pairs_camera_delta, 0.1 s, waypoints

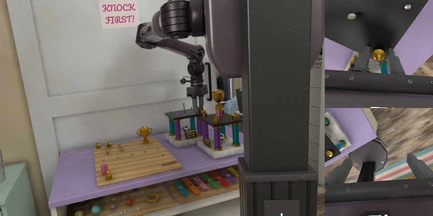R 505 -150 1087, 9 97 20, 99 -7 -14, 110. L 184 7 1296, 9 97 20, 75 -20 63, 33. Base. Camera 459, -9 -97 -21

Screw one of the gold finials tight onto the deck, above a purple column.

R: position x=+0 y=+0 z=+0 rotation rx=+0.1 ry=+0.0 rz=+0.0 | L: position x=-1 y=+0 z=+0 rotation rx=-1.9 ry=-19.1 rz=-4.0 grip=-21 | base forward=+0 left=+0 turn_left=+0.0
